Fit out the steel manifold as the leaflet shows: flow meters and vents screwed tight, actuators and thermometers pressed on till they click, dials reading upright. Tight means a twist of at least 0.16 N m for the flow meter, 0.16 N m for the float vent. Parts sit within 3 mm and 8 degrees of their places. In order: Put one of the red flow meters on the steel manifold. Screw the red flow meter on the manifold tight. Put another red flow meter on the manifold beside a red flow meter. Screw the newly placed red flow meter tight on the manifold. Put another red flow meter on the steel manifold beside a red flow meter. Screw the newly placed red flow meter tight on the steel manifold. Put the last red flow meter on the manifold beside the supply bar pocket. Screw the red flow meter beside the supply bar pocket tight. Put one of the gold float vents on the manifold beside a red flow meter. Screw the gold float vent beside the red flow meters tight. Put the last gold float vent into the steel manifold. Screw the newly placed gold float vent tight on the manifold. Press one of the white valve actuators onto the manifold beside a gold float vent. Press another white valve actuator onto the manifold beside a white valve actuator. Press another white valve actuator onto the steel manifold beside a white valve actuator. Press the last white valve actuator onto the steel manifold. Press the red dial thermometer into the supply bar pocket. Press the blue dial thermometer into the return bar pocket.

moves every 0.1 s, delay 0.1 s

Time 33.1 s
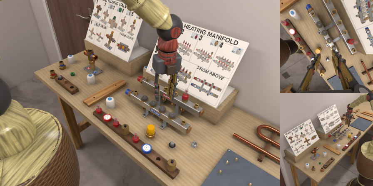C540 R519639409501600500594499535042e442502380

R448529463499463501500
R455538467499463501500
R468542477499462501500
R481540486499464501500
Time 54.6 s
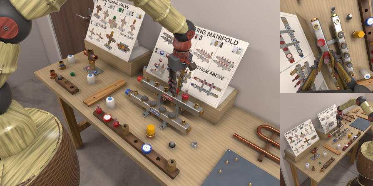C540 R539654440500600500408500461025e463524399

R498498500500564500500
R498498500500564500500
R499498499501564500500
R498498499501564500500
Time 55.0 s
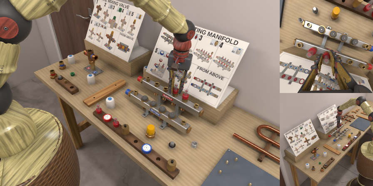C540 R539654440500600500412500547025e463524399

R499498500500564500500
R498498500500563500500
R498498500501563500500
R499498500501564500500
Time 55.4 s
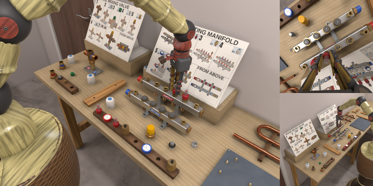C540 R539654439500600500481500598025e463524399

R499498500500564500500
R499498500500564499500
R499498500500564499500
R499498500500564500500
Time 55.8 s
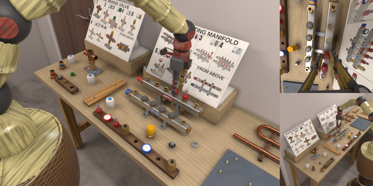C540 R539654439500600500564500576025e463524399

R499498500501564500500
R499498500500563499500
R499498500500563499500
R499498500501564500500
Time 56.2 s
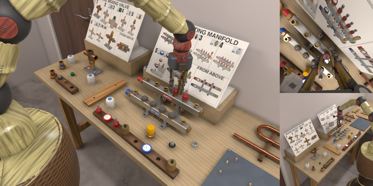C540 R539654440500600500600500498025e463524399

R499498500501561499510
R499498500500542499508
R499497500500520500500
R499497500500506500500
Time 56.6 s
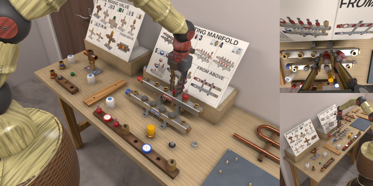C540 R539654440500600500569500428025e463524399

hold
hold
Re505497503
hold
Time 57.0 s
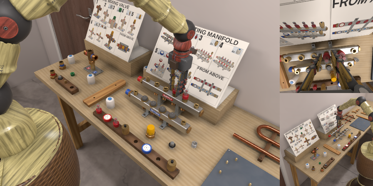C540 R539654440500600500565500424033e463524399

R499499499
hold
hold
hold
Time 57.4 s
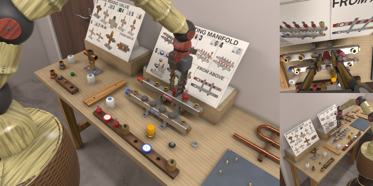C540 R539654440500600500566500424033e463523399

R498498499500476500500
R498498499500453500500
R499498499500440500500
R499498500500439500500
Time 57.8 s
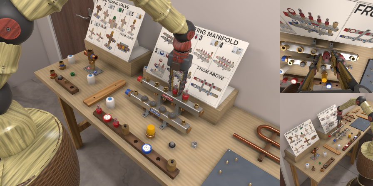C540 R539654440500600500590500457033e463523399

R499498500500439500500
R498498499501439500500
R499497499501439500500
R499497499500439500500
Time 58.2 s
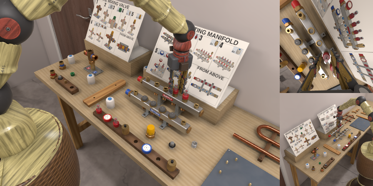C540 R539654440500600500592500540033e463524399

R499498500500439499500
R498499500500442499467
R498498499500460500500
R499497499500480500500
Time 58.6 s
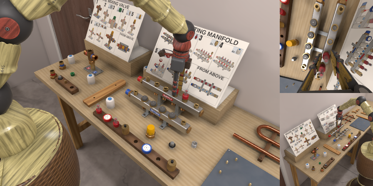C540 R539654440500600500534500594033e463523399

R499498499500494500500
R499498499500503500500
R498498499500524500500
R499498500500547500500
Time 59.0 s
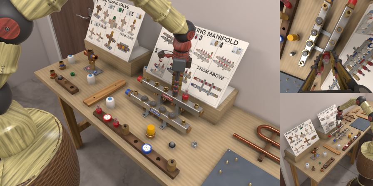C540 R539654439500600500529500596026e463524399

R499498500500560500500
R499498500500562500500
R499498500500562500500
R499498500500560500500
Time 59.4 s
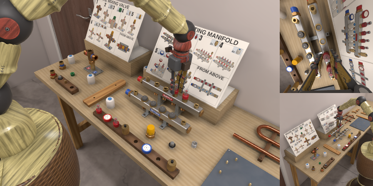C540 R539654439500600500589500545025e463524399

R499498500500550500500
R499498500500537500500
R499498500500521500500
Re504499503
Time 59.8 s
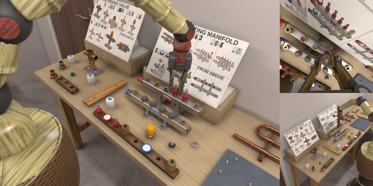C540 R539654440500600500599500485026e463524399

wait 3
R499498499500501499510
R499498499500501499508
hold
hold
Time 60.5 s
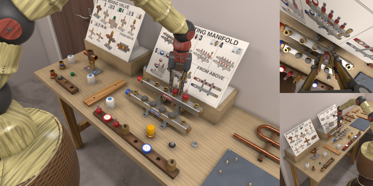C540 R539654440500600500598500482025e463523399

hold
R498498499500501500500
hold
hold
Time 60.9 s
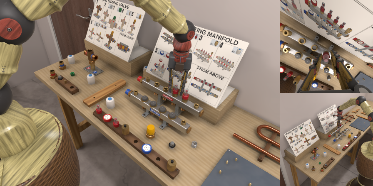C540 R539654440500600500598500481033e463523399

hold
R498488500
R498476500
R499458500
R496448498500499500509
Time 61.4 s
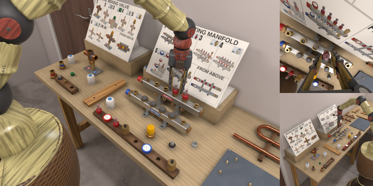C540 R539650440500600500598500481033e462521398

R490451495500492500500
R480466491500482500500
R467483486500466500500
R455493482500452500500
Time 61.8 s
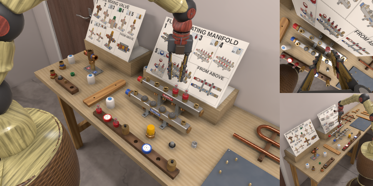C540 R534632437501600500600499497033e451510393

R448498478499443501500
R446499477499441501500
R447501478499441500500
R447503478499441500500
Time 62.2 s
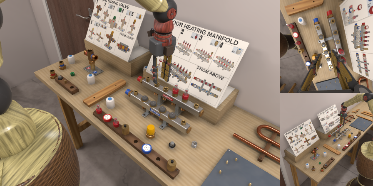C540 R517632430501600500579499561040e440502388

R447506478499441501500
R448509478499441501500
R450515478499441501500
R451519479499441501500e482494493
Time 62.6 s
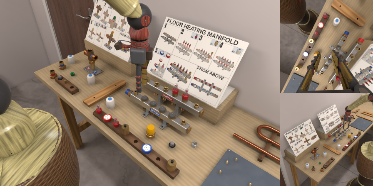C540 R496635422501600500509500600042e427496381

R454526481499442501500e490498498
R459532484500442501500e497502502
R468539487500441500500e507509508
R477540490500441500500e515513512
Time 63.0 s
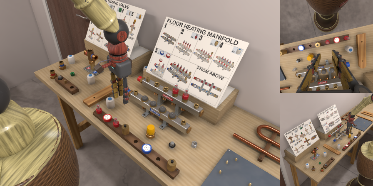C540 R476647414500600500426500567042e422496380

R487535493499441500500e519514514
R494527496500443500500e519512513
R497517498500454500500
R498509499500469500500
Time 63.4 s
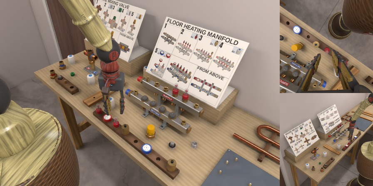C540 R471660412500600500400500502042e427500384

R498503499500484500500
hold
hold
hold
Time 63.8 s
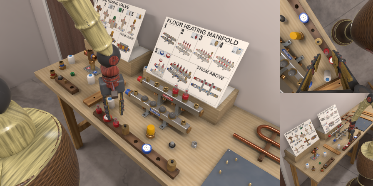C540 R471663411500600500404500473042e430501385

R499510500
R499522500
R499533499
R500534500
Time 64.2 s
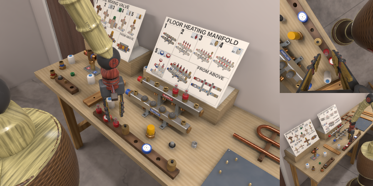C540 R470667412500600500404500473042e433503387

R499528499
R498517499501500499460
R498507498501500499460
R498502499500500499460
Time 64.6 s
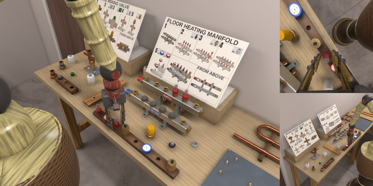C540 R471679412499600500404499473042e441511392

hold
R500498500500500500460
hold
R499498499
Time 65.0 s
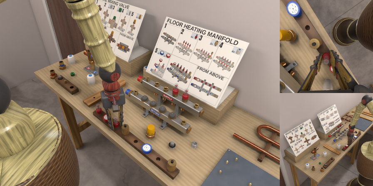C540 R471680412500600500404500473026e441512393

hold
hold
hold
R499489500
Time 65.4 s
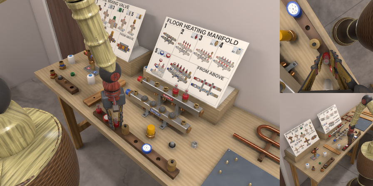C540 R471680411500600500404500473025e441512393

R499476500500499500500
R502457501500496500500
R506444504500491500500
R520440514500480500500
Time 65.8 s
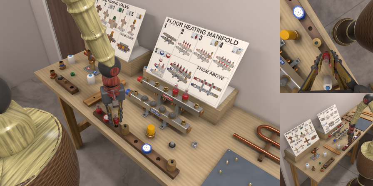C540 R471672412500600500404500471025e435506389

R533446523499469500500
R547458532499461501500
R554470536499458500500
R558480538500457500500
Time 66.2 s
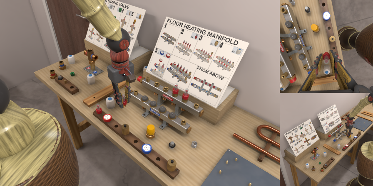C540 R483650420500600500422500438025e429499385

R559486539501457500500
R558490538501458499500
R556494537501458499500
R549496533501458499500
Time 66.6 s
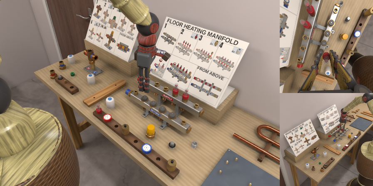C540 R510644437499600500477499403025e445508395

R540499527501459499500
R525502517501466498500
R511504508501476498500
R502503502501488499500
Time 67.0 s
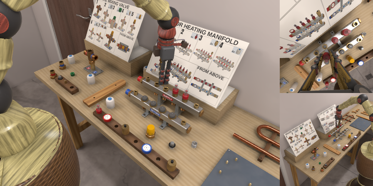C540 R525645447499600500525500403025e452514400

hold
hold
hold
R501500501
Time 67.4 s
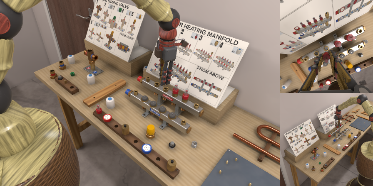C540 R525646447500600500535500406025e453515401

R503501502
R506503502
R507505502
R506506502500500499500
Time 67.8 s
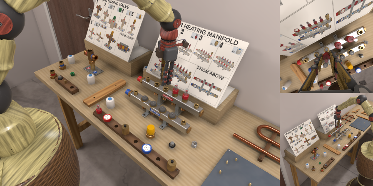C540 R527647448500600500535500406025e455517401

R503507502
R500507500
R498506500
R498505499
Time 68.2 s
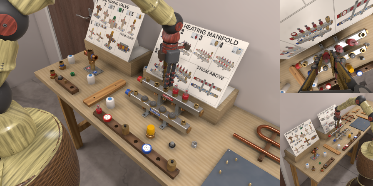C540 R529651449500600500535500406025e457519403

R498505499
R499504499
R499503500500504500500
R499502500500524500500
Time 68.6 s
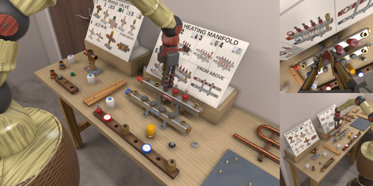C540 R529654449500600500535500406025e458520403

R499501500500547500500
R499501500500561500500
R499501500500565500500
R499501500500565500500
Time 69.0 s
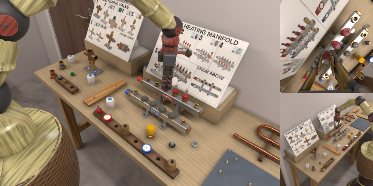C540 R529654449500600500482500402025e458521404

R499501500501565500500
R499501500501565500500
R499501500500565500500
R499501500501565500500
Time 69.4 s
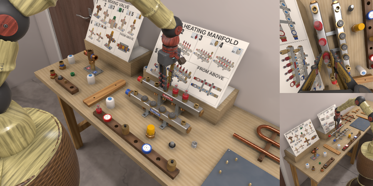C540 R529654449500600500412500453025e458521404

R499501500501565500500
R499501500501565500500
R499501500501564500500
R499501500501564500500
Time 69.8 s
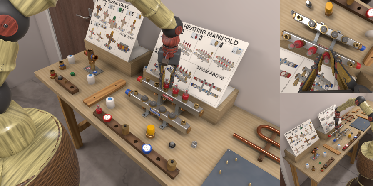C540 R529654449500600500408500540025e458521404

R499501500501565500500
R499500500501565500500
R498500500501565499500
R498500500501565499500
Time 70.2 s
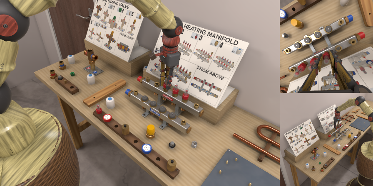C540 R529654449500600500473500596025e458522404

R498499500501565500500
R498499500501565500500
R498499500501565500500
R498498500501565500500
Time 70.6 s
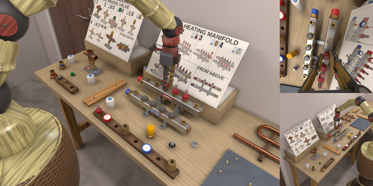C540 R529654449500600500559500581025e458521404

R498498500501565499500
R498498500501565499500
R499498500501565499500
R499497500501564499500
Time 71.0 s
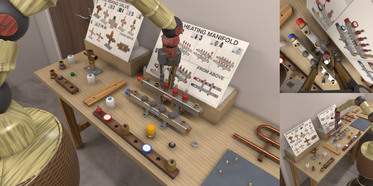C540 R529654449500600500600500504025e458521403

R499497500501560499500
R499497500501539499500
R499497500500517499500
R499497500500503499500
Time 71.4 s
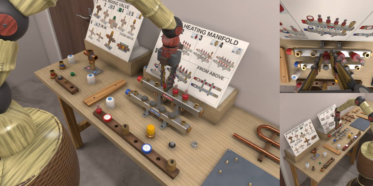C540 R529654449500600500574500433025e458521403

hold
hold
R499497500500500499510
R499497500500500499509
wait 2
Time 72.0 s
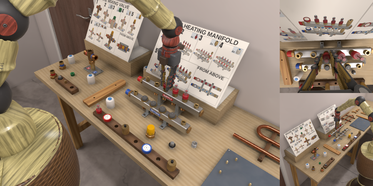C540 R529654449500600500572500431025e458521403

hold
hold
R498499498500486500500
R498498499500463500500
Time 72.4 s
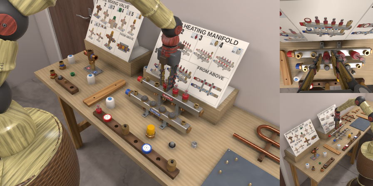C540 R529654449500600500573500432034e458521403

R499498499500444500500
R499497500500438500500
R498498499500437500500
R498498499500436500500
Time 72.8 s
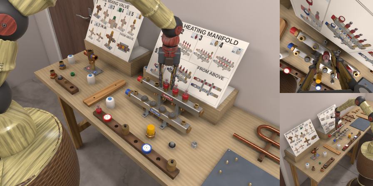C540 R529654449500600500600500500034e458521403

R499498499500436500500
R499497499500437500500
R499497499500437500500
R499498499500436499500
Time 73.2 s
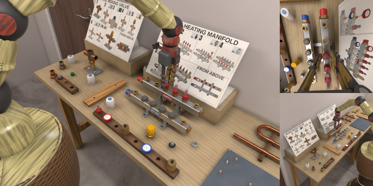C540 R529654449500600500563500578034e458521403

R499498500500436499500
R498498500499437499500
R499498500499437500500
R499498499499437500500
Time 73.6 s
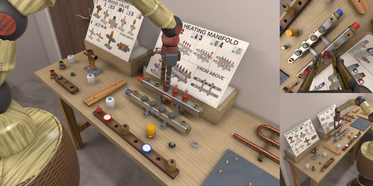C540 R529654449501600500479500598034e457521403

R499498499500436500500
R498498499500436500500
R498498499500437500500
R499498500500437500500
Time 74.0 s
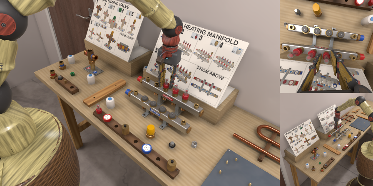C540 R529654449500600500411500545034e457521403

R499498500500436500500
R499498499500436499500
R498498499500437499500
R498498499500437499500
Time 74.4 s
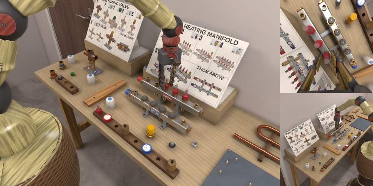C540 R529654449500600500409500459034e458521403

R498498500500437500500
R499498500499436500500
R499498499499436500500
R498499499500437500500
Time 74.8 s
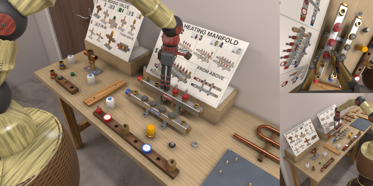C540 R529654449500600500474500403034e457521403

R498498499500449500466
R498498499500470500500
R499498499500488500500
Re504500503
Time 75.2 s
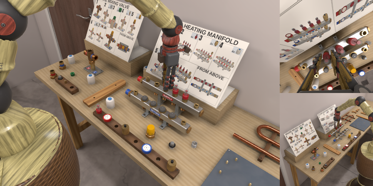C540 R529654449500600500533500405034e457521403

R499498500501513500500
R498498500501537499500
R499498499500556499500
R499498499500563500500
